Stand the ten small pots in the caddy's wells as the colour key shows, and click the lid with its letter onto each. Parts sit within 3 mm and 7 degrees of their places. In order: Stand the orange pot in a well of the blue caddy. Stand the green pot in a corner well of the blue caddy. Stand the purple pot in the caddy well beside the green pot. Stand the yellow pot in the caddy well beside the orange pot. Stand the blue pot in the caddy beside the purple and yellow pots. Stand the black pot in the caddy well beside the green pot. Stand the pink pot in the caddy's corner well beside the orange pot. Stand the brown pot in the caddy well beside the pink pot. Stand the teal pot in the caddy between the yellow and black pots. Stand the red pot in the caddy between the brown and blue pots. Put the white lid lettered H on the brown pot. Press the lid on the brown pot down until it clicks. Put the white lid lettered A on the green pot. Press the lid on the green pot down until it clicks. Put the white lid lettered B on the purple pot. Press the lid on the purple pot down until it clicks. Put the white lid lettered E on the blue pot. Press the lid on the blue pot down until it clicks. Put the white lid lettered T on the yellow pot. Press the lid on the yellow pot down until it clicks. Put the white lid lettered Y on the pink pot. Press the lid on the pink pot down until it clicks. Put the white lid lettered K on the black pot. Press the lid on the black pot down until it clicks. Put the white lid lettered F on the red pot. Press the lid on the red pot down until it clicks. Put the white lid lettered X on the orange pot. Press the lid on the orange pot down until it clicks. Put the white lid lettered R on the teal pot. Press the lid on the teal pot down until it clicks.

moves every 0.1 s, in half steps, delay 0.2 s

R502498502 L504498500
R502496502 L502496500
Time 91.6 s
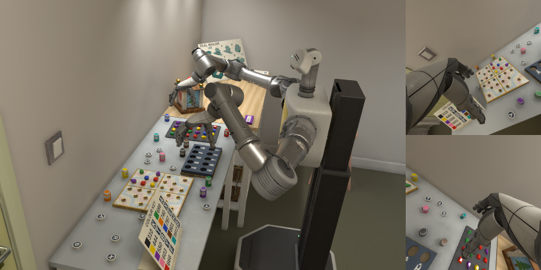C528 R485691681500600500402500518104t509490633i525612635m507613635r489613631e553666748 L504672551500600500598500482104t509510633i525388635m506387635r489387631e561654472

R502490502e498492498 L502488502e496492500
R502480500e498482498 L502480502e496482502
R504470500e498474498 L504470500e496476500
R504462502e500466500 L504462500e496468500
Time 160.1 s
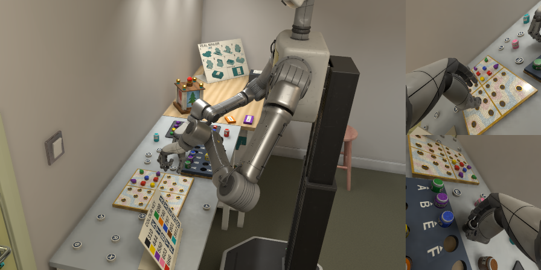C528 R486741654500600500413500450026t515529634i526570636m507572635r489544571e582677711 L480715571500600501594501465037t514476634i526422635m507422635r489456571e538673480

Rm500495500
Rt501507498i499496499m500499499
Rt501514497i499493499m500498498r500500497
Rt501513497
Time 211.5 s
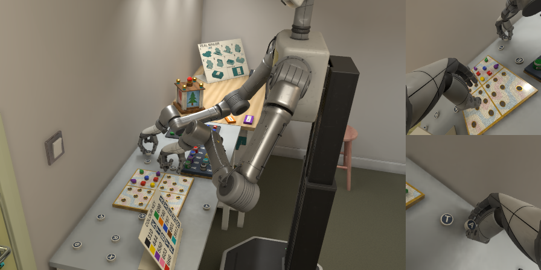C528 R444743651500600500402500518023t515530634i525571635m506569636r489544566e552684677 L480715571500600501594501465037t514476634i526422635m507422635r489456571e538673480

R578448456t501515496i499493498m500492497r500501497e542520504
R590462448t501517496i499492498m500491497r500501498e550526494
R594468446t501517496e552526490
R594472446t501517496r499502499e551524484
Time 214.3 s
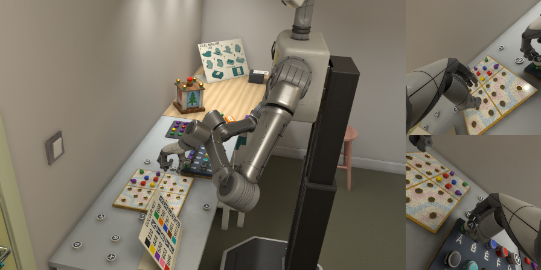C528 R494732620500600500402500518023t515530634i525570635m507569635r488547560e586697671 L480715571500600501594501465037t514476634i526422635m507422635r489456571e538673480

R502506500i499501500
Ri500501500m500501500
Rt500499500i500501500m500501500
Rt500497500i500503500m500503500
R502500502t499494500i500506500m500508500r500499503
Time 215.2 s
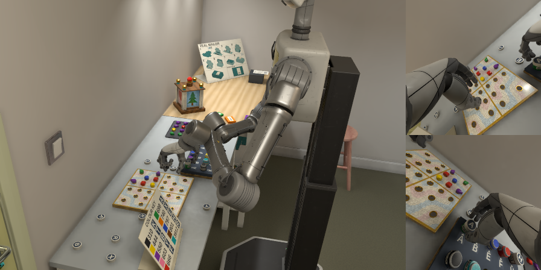C528 R494734620500600500402500518039t514523634i525578635m507578636r489544565e587697672 L480715571500600501594501465037t514476634i526422635m507422635r489456571e538673480

R486474503502500506500r500500503
R474484505502500510500t500501500
R470494505502500510500
R476504503500500510500
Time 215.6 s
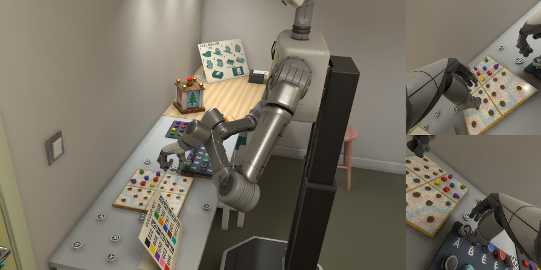C528 R493730620498600501402498518039t514523634i525578635m507578636r489544570e585697672 L480715571500600501594501465037t514476634i526422635m507422635r489456571e538673480

R486512503
R498518502e498498506
R502520502500500502500
R504528504
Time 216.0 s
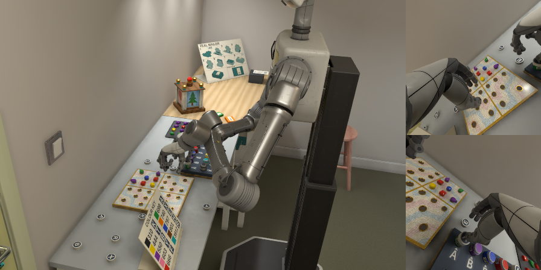C528 R487730621492600501402492518038t514523634i525578635m507578636r489544571e583696672 L480715571500600501594501465037t514476634i526422635m507422635r489456571e538673480

R504530504
Rt500499500
R500528504
hold
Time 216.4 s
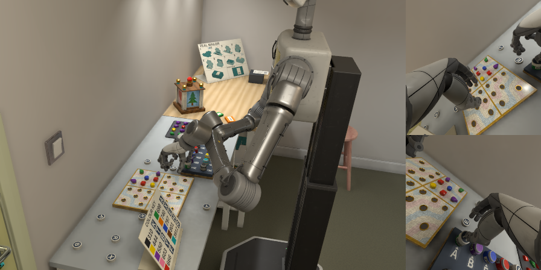C528 R487731621492600501402492517037t514525634i525578635m507578636r489544571e583696672 L480715571499600501594501465037t514476634i526422635m507422635r489456571e538673480

Rt500498502 Lt500501500i500499500m500499500
R502518504 L494500494
R502506504 L483502483
R500492506 L469506467500496500500
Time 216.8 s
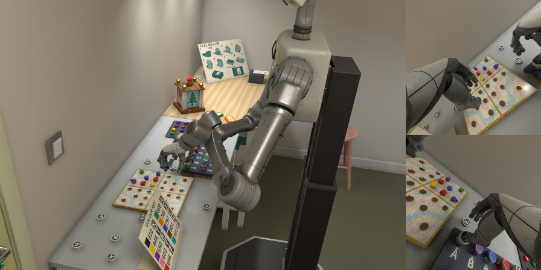C528 R487731621493600500402493517038t514524633i525578635m507578636r489544571e582696672 L480715571499600501594501465038t514476634i526422635m507422635r489456571e537673480

R500476510t499497501 L454510450500494500500
R495456526t500499500 L443512438500490500500e493468470
R486440549500500500500t500501500 L437514431500486500500
R477434567500500498500t500501499e468480547 L433514429500484500500
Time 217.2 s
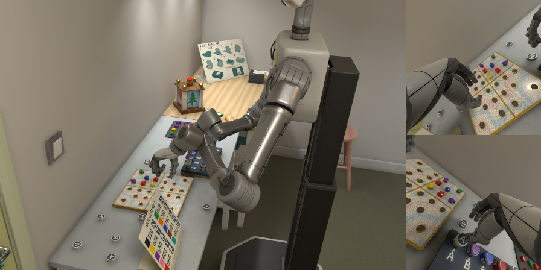C528 R486728622492600501402492518040t514522635i525578635m507578636r489544571e582696672 L471717563500600501595500468039t514477634i526422635m507422635r489456571e537670476

R469432579t500501499e464474556 L431516427498484500500
R468434586500500496500e464472556 L429516427498482502500
R468434588500500496500e464470554 L431516427500482502500
R468434588500500496500e464466554 L431514427500484502500
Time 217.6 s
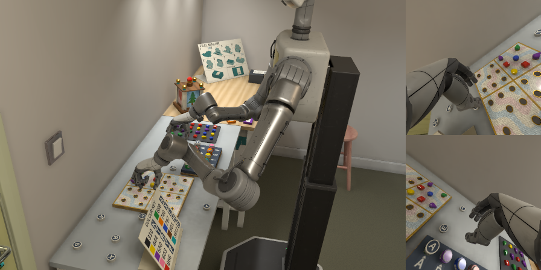C528 R480714637493600501402493518039t514523634i525578635m507578636r489544571e577692682 L456721547501600500598499479039t514477634i526422635m507422635r489456571e536664471

R468436588500500496500e466462554 L431514427498484502500
R468436588500500496500 L433516427498482502500
R468436590500502496500 L431516427500482502500
R468438590500502496500 L431514427500482500500
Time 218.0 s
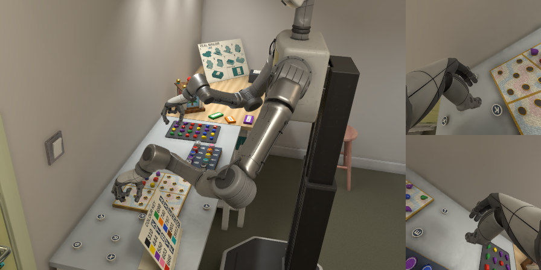C528 R474702654496600500402496517039t514523634i525578635m507578636r489544571e571685694 L443724533500600501599500490039t514477634i526422635m507422635r489456571e533661470

R468444590500500496500 L431516427498482500500
R470458583 L431516427498484502500
R473476573 L433516429498484502500
R482492555 L433516429498484502500
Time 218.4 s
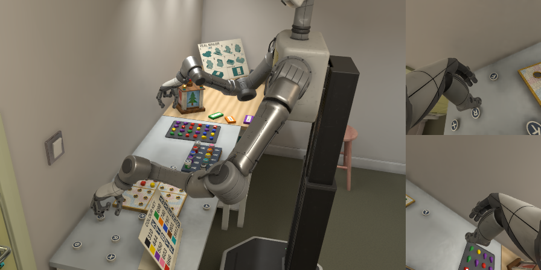C528 R466688675500600500402500518039t514523634i525578635m507578636r489544571e564676704 L425729514501600501600499505039t514477634i526421635m507422635r489456571e528660473

R491500532 L435518431498486502500e452490538
R497502516 L443518440498490502500
R500502508 L454518452
L469514467498498502500
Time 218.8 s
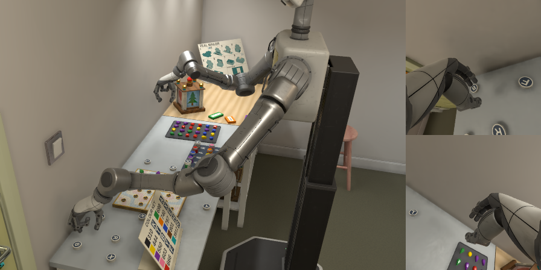C528 R462687685500600500402500518039t514523634i525578635m507578636r489544571e563672709 L410733499501600501599499515039t514477634i526421635m507422635r489456571e519658479

R502500502 L483508483
L494504492
L498500498
L500500502500500500500
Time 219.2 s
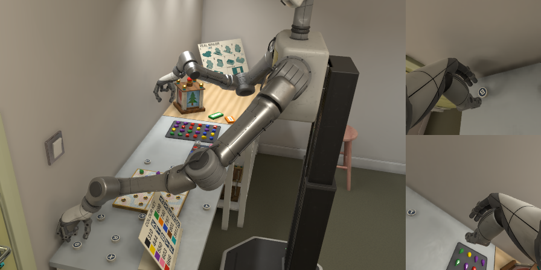C528 R462687686500600500402500518039t514523634i525578635m507578636r489544571e564671710 L404736492500600500599500517039t514477634i526421635m507422635r489456571e513657485

hold
hold
hold
hold
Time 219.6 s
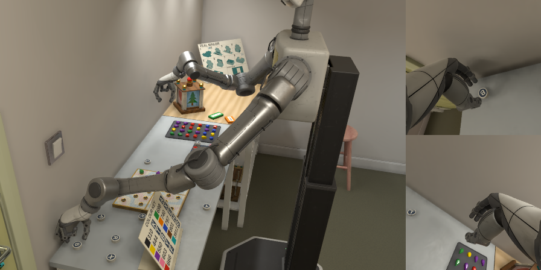C528 R462687686500600500402500518039t514523634i525578635m507578636r489544571e564671710 L403736492500600500599500517039t514477634i526421635m507422635r489456571e512657486

hold
L504496500
L504496502
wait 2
L502500502
L500514504
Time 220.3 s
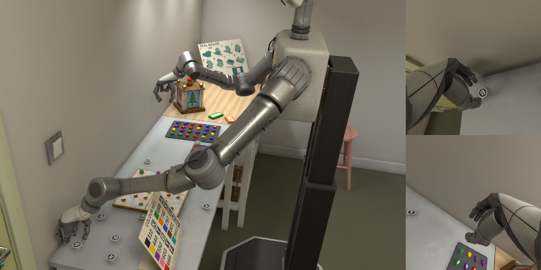C528 R462687686500600500402500518039t514523634i525578635m507578636r489544571e564671709 L403736492500600500599500517039t514477634i526421635m507422635r489456571e512657486

L498528506
L498536506
L500536504t500499500i500502500m500502500
L502526502t501496500i500505500m500505500
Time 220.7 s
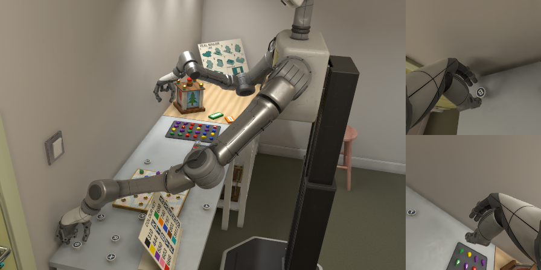C528 R462687686499600500402499518039t514523634i525578635m507578636r489544571e564671710 L403740493500600500599500517039t514477634i526421635m507422635r489456571e511658489

L504514502i500505500
L504504502t501496500i500505500m500505500
Lt500497500i500505500m500505500
Lt500497501i500506500m500505500
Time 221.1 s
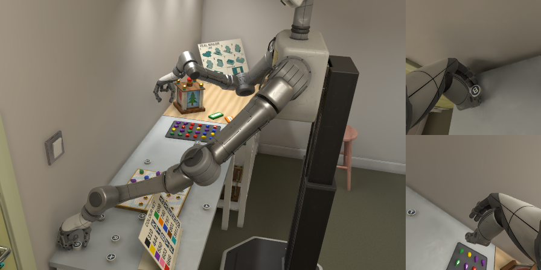C528 R462687686500600500402500518039t514523634i525578635m507578636r489544571e564671709 L402746493500600500599500517032t515474634i526426635m507426635r489456571e509660495

Lt500497501i500506500m500505500
Lt500501500i500506500m500500499
Lt500495499i499503499m500502499
Lt501487497i499505498m500505498r500500498
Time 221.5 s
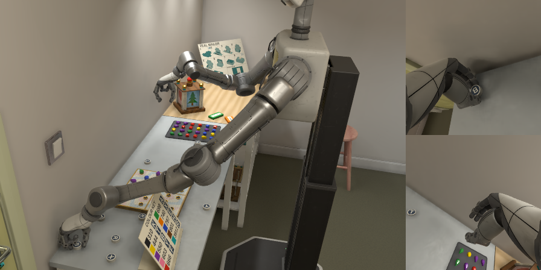C528 R462687686499600500402499518039t514523634i525578635m507578636r489544571e564671709 L402746493500600500599500517025t515472635i526430636m507430636r489456571e509661495

Lt502481495i499507497m499508497r500500497
L506498500t502481494i499508497r500500497
L504484500t502481495i498509497m500508497r500500497
L504466502t501483495i498510497r500500497
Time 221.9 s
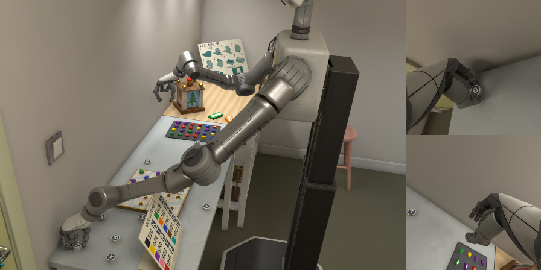C528 R462687686499600500402499518039t514523634i525578635m507578636r489544571e564671710 L402746493500600500599500517023t515471634i526431636m507431635r489456569e509661495

L515444513t501483495m500509497r500500497
L527432531t501483495r500499497
L543442556500502500500t501483495r500499497e532494453
L555460578500504500500t501483495r500499497e531504467
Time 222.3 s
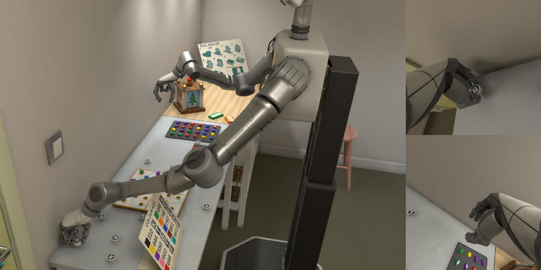C528 R461687686500600500402500518039t514523634i525578635m507578636r489544571e564671710 L403740494500600500599500517023t515470634i526431635m507431635r489456565e512659489

L562476589502506500500t501483495
L564486593502508498500t501483495r500499498
L564490593502508498500t501483496
L564490591500508498500t501483496r500499499
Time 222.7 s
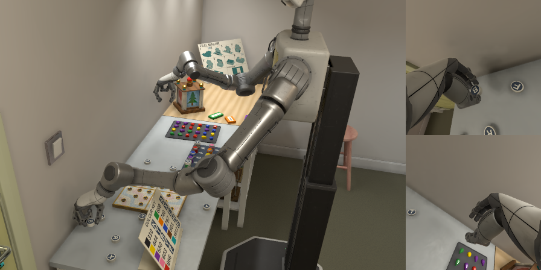C528 R462687686500600500402500518039t514523634i525578635m507578636r489544571e564672710 L414731509499600500599501515023t515470634i526431635m507432635r489455562e520660480

L564490591500508500500t501482495e514520509
L564490591502508500500t501482495m500508497r500499500e511520514
L564490591502508498500t501482495e509522520
L564492591500508498500t501482495e505524524
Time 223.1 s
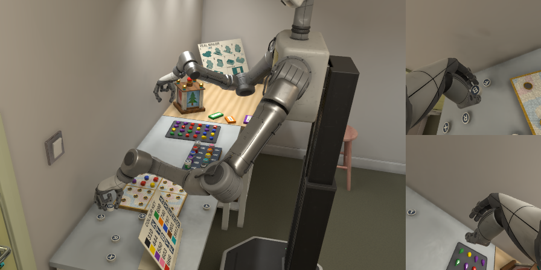C528 R462687686500600500402500518039t514523634i525578635m507578636r489544571e563671710 L427728528499600500600501509023t515470634i526431635m507432635r489454560e526665480

L562490589500508498500t501482495
L564490591500508498500t501482495
L564488589500508500500t501482495
L564490589500508500500t501482495i498509498
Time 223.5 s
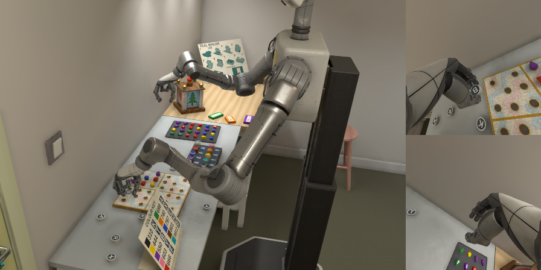C528 R462687686500600500402500518039t514523634i525578635m507578636r489544571e563672709 L441727548500600500600500503023t515470634i526431635m507432635r489453560e528670484

L562490589502508500500t501482495e498524542
L562490589502508498500t501482495e496522544
L562490587500508498500t501482495e496524550
L562490587500508500500t501482495e498524556
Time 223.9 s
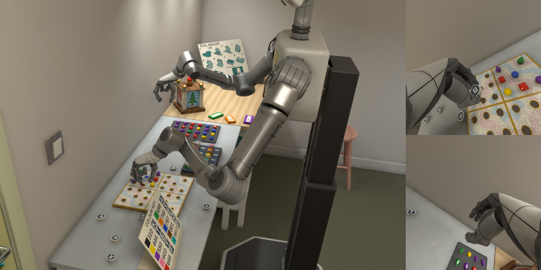C528 R462687686500600500402500518039t514523634i525578635m507578636r489544571e563672710 L454725567499600500600501498023t515470634i526431636m507432635r489453560e530677492

L564490589500508500500t501482495e501524560
L564488589500508500500t501482495e501522564
L564488589500508498500t500482495e499522566
L562490587500508498500t500482495e501520568
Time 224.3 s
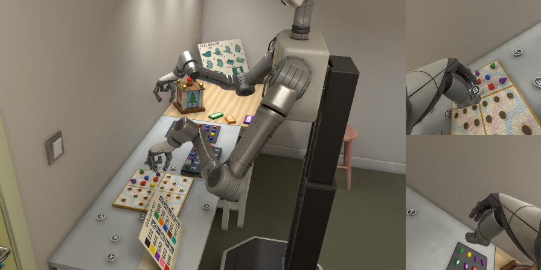C528 R462687686500600500402500518039t514523634i525578635m507578636r489544571e563671709 L467723587499600500600501492023t515470634i526431636m507432635r489453560e530682504

L562492587500508500500t500482495e503518570
L562492585500508500500t500482495e505514572
L562494585502506500500t500482495e507512574
L560496581502504498500t500482495e509510574
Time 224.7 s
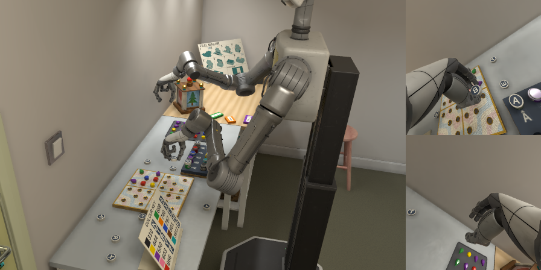C528 R462687686500600500402500518039t514523634i525578635m507578636r489544571e563672709 L479721604500600500599500487023t515470634i526431636m507432635r489453560e531687519

L551502570t500482495
L540508554500502500500t500482495
L528508535t500482495
L517506517t500482495
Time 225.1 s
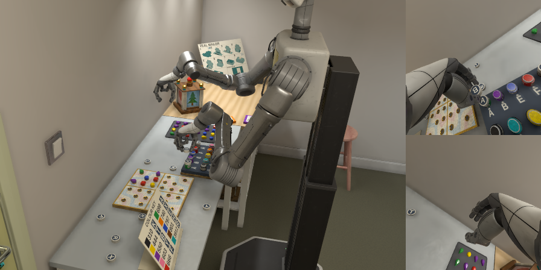C528 R462687686499600500402500518039t514523634i525578635m507578636r489544571e563671709 L493721624500600500599500483023t515470634i526431636m507432635r489453560e533689534

L508504506t500482495
Lt500482495
Lt500482495
Lt500482495
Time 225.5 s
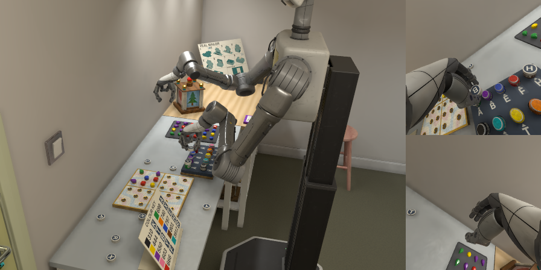C528 R462687686499600500402500518039t514523634i525578635m507578636r489544571e563672709 L497722629500600500598500483023t515470634i526431636m507432635r489453560e535690539

Lt500482495
Lt500482495
Lt500482495
Lt500482495
Lt500482495
Lt499482495
L500500498t499482495
L500500496t499482495
Lt499482495
Lt499482495
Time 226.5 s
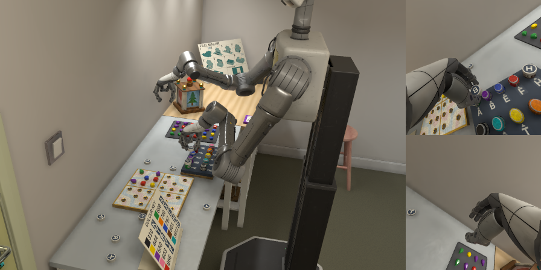C528 R462687686499600500402500518039t514523634i525578635m507578636r489544571e563672709 L497723629500600500598500482023t515470634i526431636m507432635r489453560e535690539

Lt499482495
Lt499482495
L502508500t499482495
L500526504t499482495
L500538504t499482495
L502538502t499482495e500500498
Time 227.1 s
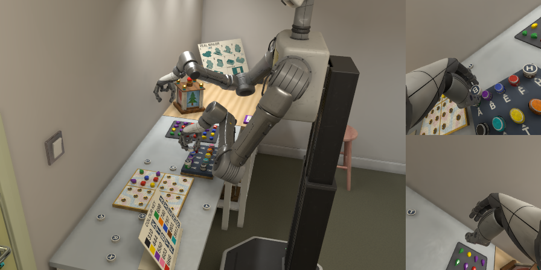C528 R462687686499600500402499518039t514523634i525578635m507578636r489544571e563672709 L497723629500600500598500482023t515470634i526431636m507432635r489453560e535690539

L502532500t499482495
L502522498t499482495
L502516498t499491498i499505499m500504499
L502512498t500499500i500501500m500501500
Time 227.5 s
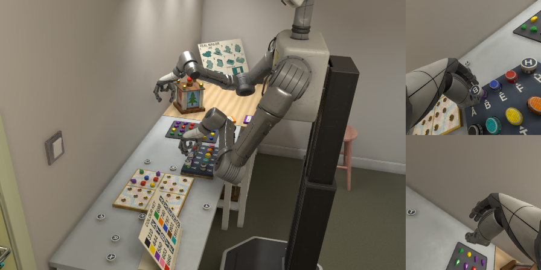C528 R462687686499600500402500518039t514523634i525578635m507578636r489544571e563671709 L496731630500600500598500482023t515470634i526431636m507432635r489453560e536691539

L502508498t500501500i500499500m500499500
hold
Lt500500499i500499500m500499500
Lt500501500i500499500m500499500
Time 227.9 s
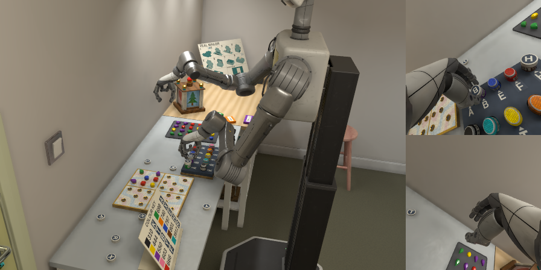C528 R462687686499600500402499518039t514523634i525578635m507578636r489544571e563671709 L496734630500600500598500482025t515472635i526430636m507431636r489453560e537691539

Lt499505500i500495500m500495500
L502498498t499507500i499491499m500491499r500502505
L502492498t499504500i500494500m500493500
L500482498t500501500i500497500r500501506
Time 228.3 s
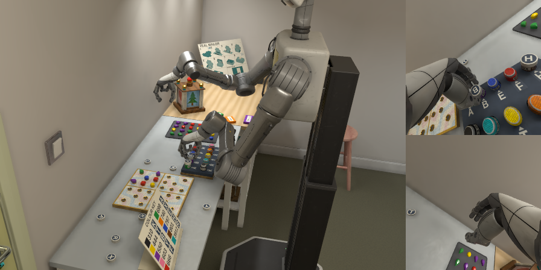C528 R462687686499600500402500518039t514523634i525578635m507578636r489544571e563672709 L496735630500600500598500482030t515474634i526427636m507428635r489453560e537691539

L498474500500500502500t500499500r500501506
L492472500500500504500i500501500r500501505
L480478503502500508500t500499500
L472488505503500512500
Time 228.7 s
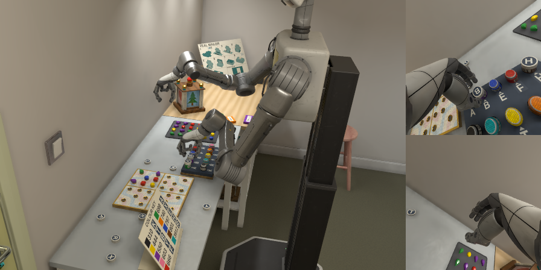C528 R462687686499600500402500518039t514523634i525578635m507578636r489544571e563671709 L496732630500600500598500482040t514478634i526421636m507421635r489455568e537691539

L474500503502500510500r500500501
L482508501502500508500
L492516498e492496498
L500520498
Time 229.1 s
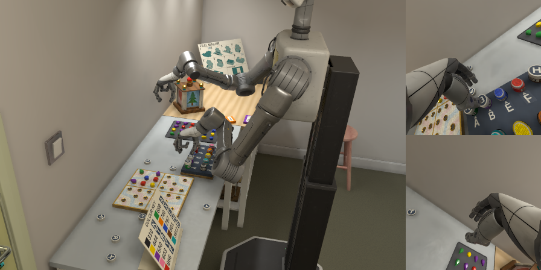C528 R462687686499600500402500518039t514523634i525578635m507578636r489544571e563671709 L491729632494600501598506482039t514477634i526422636m507421635r489456571e534690539

L502522496
L502528496
L502528496
hold
